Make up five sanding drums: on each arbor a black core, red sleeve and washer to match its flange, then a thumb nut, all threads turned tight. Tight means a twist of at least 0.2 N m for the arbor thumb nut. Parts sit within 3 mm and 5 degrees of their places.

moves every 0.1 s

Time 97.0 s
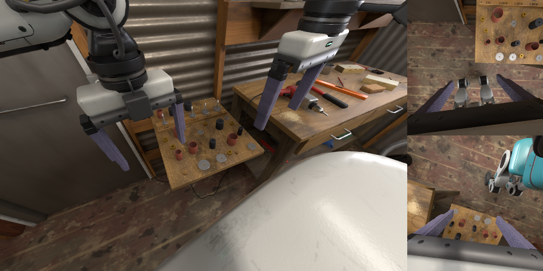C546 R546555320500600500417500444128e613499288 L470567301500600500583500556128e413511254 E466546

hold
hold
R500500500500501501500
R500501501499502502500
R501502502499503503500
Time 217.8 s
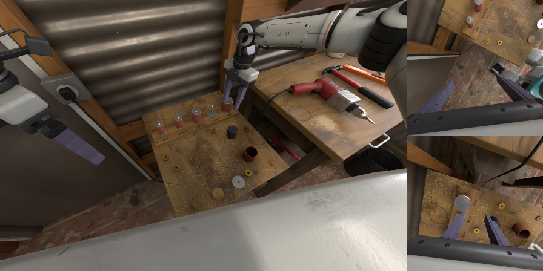C555 R530608366494600497560501420058e580523314 L422576293500600500588500453128e369527243 E488555

R503514449502499496500e528486488
R503514451502499496500
R503512459501500497500
R502511469500500498500
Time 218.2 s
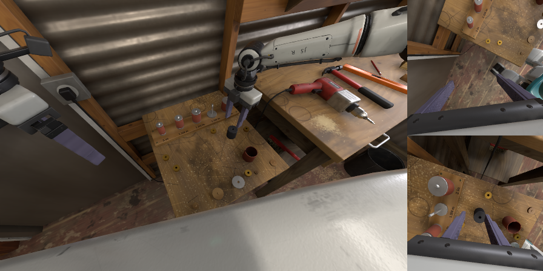C555 R531613347499600501560501420058e590518310 L422576293500600500588500453128e369527243 E488555

R501509481
R501508491
R500505497
hold
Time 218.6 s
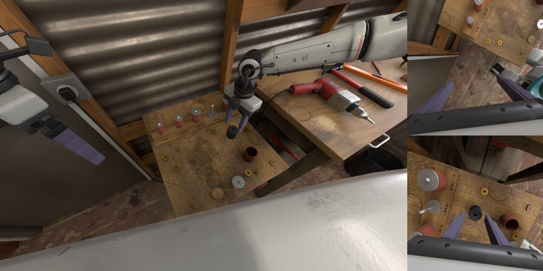C555 R532616343500600500560500420058e591518309 L422576293500600500588500453128e369527243 E488555

hold
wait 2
R500515499
R500529499
R500525499
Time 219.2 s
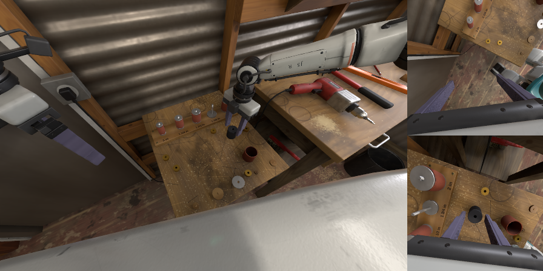C555 R531622343500600500560500420058e590521310 L422576293500600500588500453128e369527243 E488555

R500512500
hold
R500501500
R500500500500500500475
R500500500
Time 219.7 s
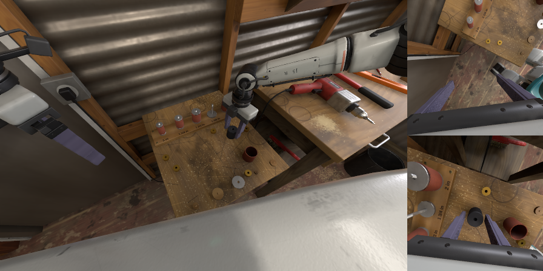C555 R531626343500600500560500420058e590523311 L422576293500600500588500453128e369527243 E488555

hold
hold
hold
hold
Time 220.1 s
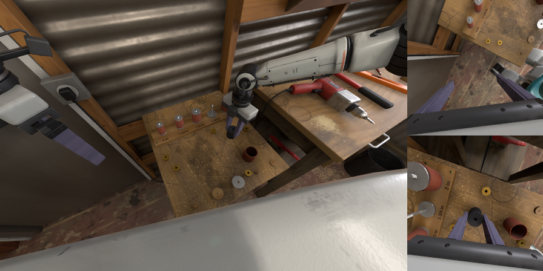C555 R531625343500600500560500420042e590523311 L422576293500600500588500453128e369527243 E488555

hold
hold
R497488504500501500500
R493476509500503500500
R485470519500506500500
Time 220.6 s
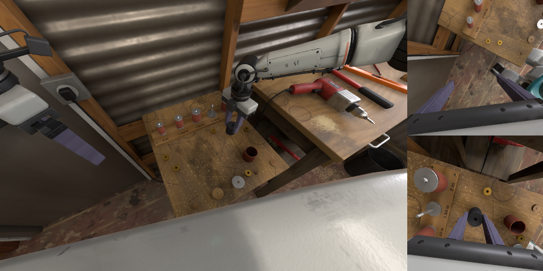C555 R530620345499600500559500419042e589521311 L422576293500600500588500453128e369527243 E488555

R479471528500508499500
R475471534500509499500
R473471535501510500500
R474472535501511500500
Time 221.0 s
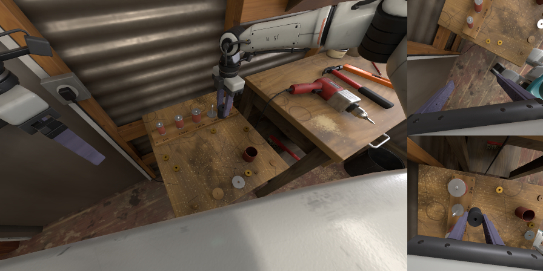C555 R518606360500600499545499411042e576519314 L422576293500600500588500453128e369527243 E488555

R475474534501510500500
R478481529501507500500
R483489522501505500500
R491499514501503500500
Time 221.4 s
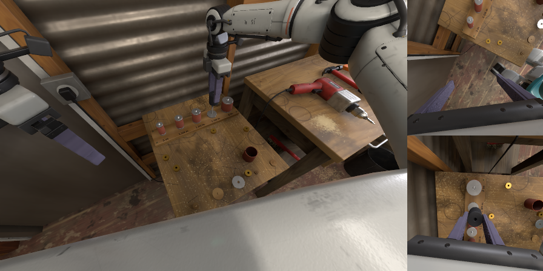C555 R510599371500600499536499407042e560520316 L423576293500600500588500453128e369527243 E488555

R496505506
R499505502
hold
hold
hold
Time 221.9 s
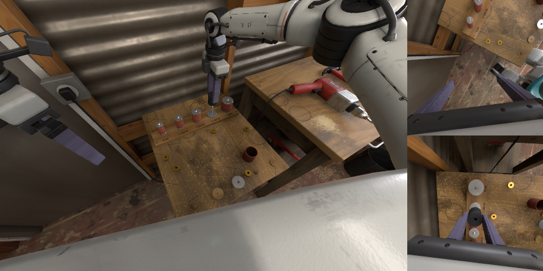C555 R509601372500600500536500407042e558521317 L422576293500600500588500453128e369527243 E488555

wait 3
R500501500
R500503500
R500505500500496500500
R500505500500488500500
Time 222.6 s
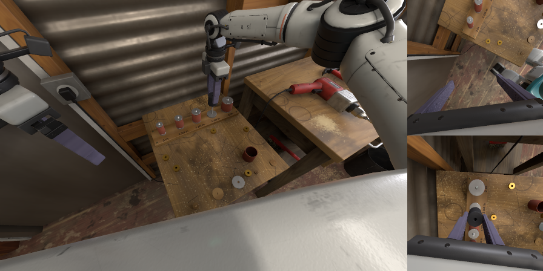C555 R509603372500600500540500408042e558522317 L422576293500600500588500453128e369527243 E488555

R500505500500483500500
R500505500500482500500
R500504500500486501500
R500501500500493501500
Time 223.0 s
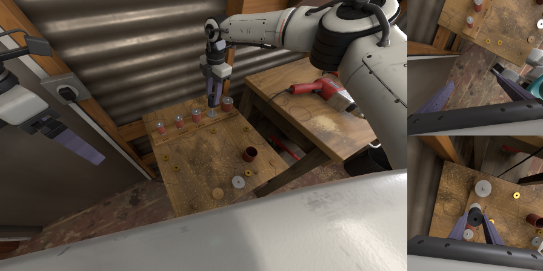C555 R510604372500600500560500420042e559524317 L422576293500600500588500453128e369527243 E488555

R500500500500498500500
hold
hold
R500508500
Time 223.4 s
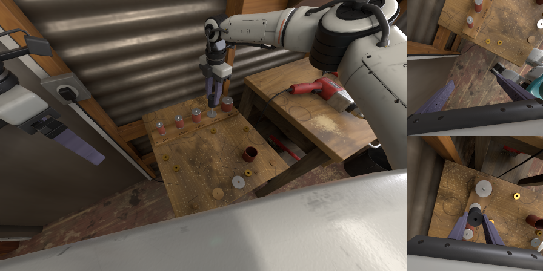C555 R509604372500600500560500420042e559524317 L422576293500600500588500453128e369527243 E488555

R500516500
R500520500
R500519500
R500519500
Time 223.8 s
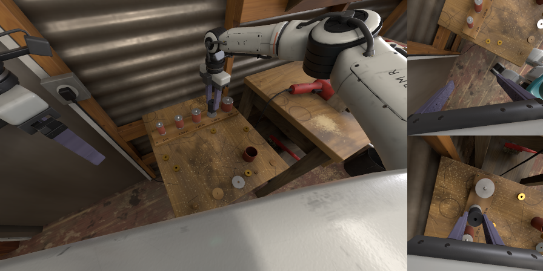C555 R510613372500600500560500420042e558528318 L422576293500600500588500453128e369527243 E488555

R500519500
R500514500
R500508500500500500513
R500503500
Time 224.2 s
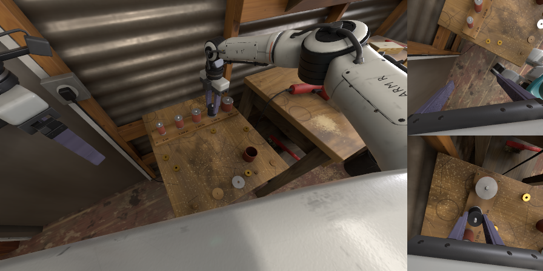C555 R509618372500600500560500420042e557531318 L422576293500600500588500453128e369527243 E488555

hold
hold
hold
hold
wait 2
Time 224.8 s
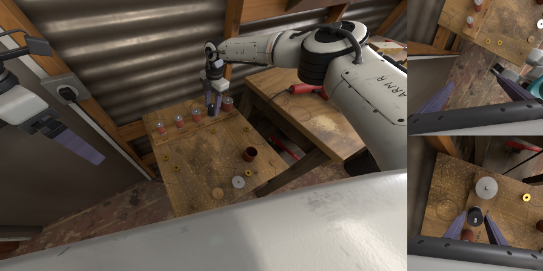C555 R509619372500600500560500420055e557531318 L422576293500600500588500453128e369527243 E488555

R500490500
R501480499e504483498
R503472495e510479498
R507471489500500500508e519476496
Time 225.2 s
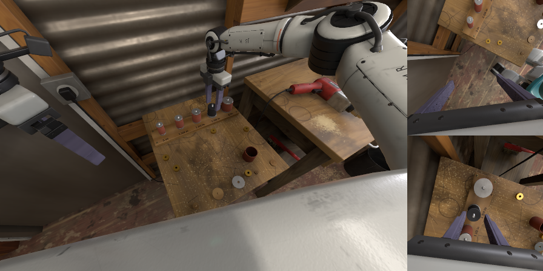C555 R510609371500600500560500420055e559526317 L423576293500600500588500453128e369527243 E488555

R515477478e532477495
R522487468e541479492
R526497461
R528504456
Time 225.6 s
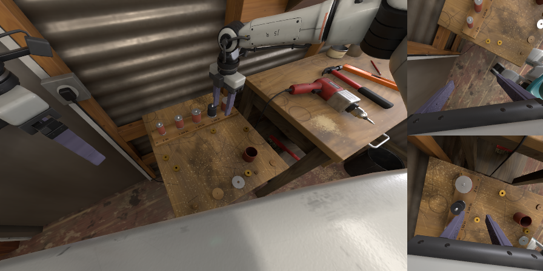C555 R520605356500600501560501420063e576517314 L422576293500600500588500453128e369527243 E488555

R529509454
R530511454
R530511454
R530511454
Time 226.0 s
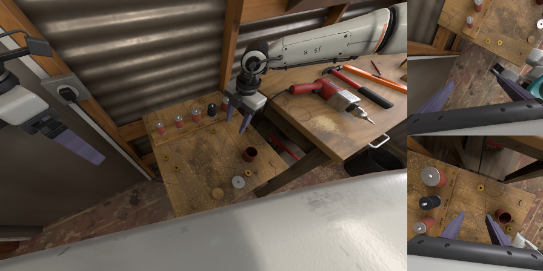C555 R533610336500600501560501420063e594515307 L422576293500600500588500453128e369527243 E488555

R530511454e538510479
R529511456e537515478
R524509463e532517479
R519508471e523516483
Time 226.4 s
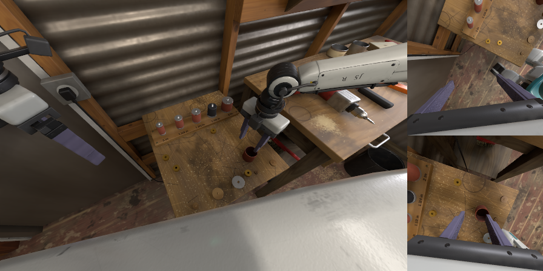C555 R543613321500600501560501420063e610520297 L422576293500600500588500453128e369527243 E488555

R512508481e515512489
R506507491e506505496
R502505496
hold
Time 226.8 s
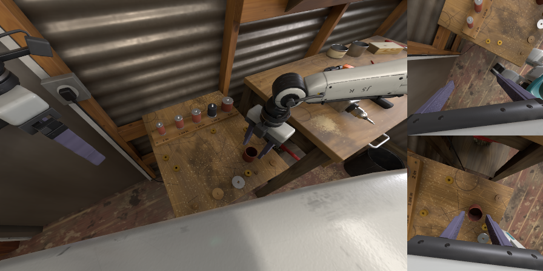C555 R547616315500600500560500420063e614523294 L423576293500600500588500453128e369527243 E488555

R500500500
hold
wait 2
R500515501
R500529501
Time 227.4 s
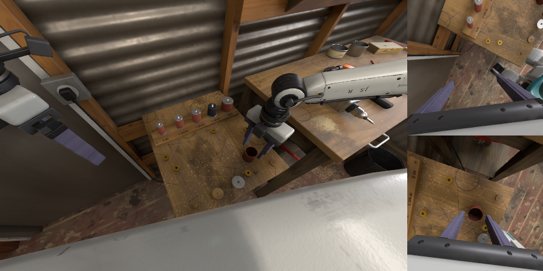C555 R547619316500600500560500420063e613524295 L422576293500600500588500453128e369527243 E488555

R500525500e499515504
R500512500e502513500
R500504500
hold
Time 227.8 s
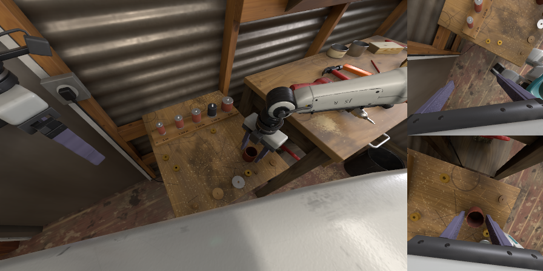C555 R546625315500600500560500420063e613529296 L422575293500600500588500453128e369527243 E488555

hold
R500500499500500500484
hold
hold
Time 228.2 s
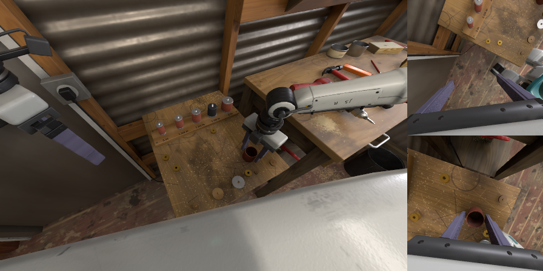C555 R547626315500600500560500420049e613529296 L422575293500600500588500453128e369527243 E488555

hold
R500500500500500500496
hold
hold
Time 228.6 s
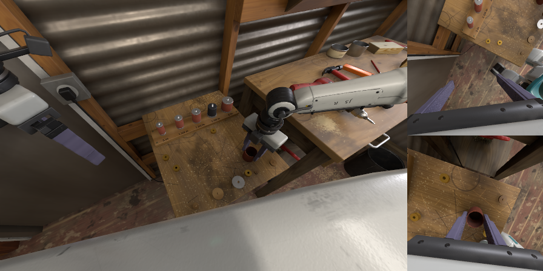C555 R547626315500600500560500420048e613529296 L422576293500600500588500453128e369527243 E488555

R497493506
R492486513500499500500
R485484524500497500500
R478485533500496500500
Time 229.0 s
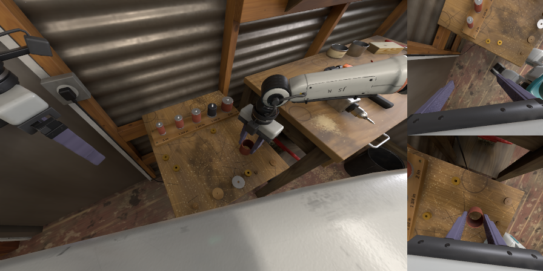C555 R542620323500600500562500422048e610527299 L422575293500600500588500453128e369527243 E488555

R475485538500495500500
R474484539500494500500
R474484540501493500500e469492518
R475484540501493500500e469493516
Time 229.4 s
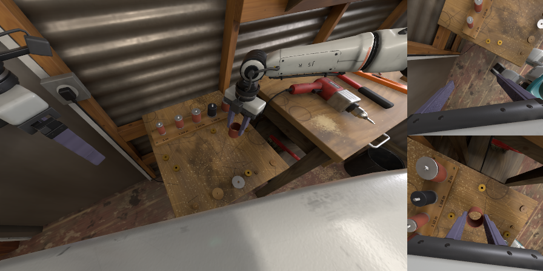C555 R531613340501600500570499428048e597524308 L422575293500600500588500453128e369527243 E488555

R474484540501494501500e468497515
R474484540501494501500e466498514
R474484540501493500500
R475484540501494500500
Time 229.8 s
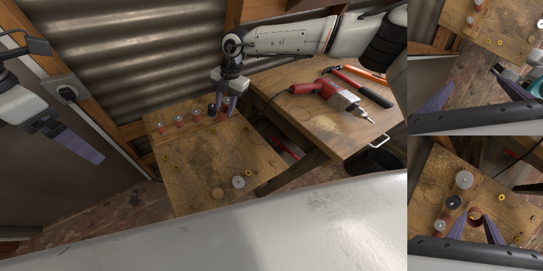C555 R519606357500600500576500435048e581523314 L422575293500600500588500453128e369527243 E488555

R475485540501495500500
R476487537501495500500
R482493528
R489500518501498500500
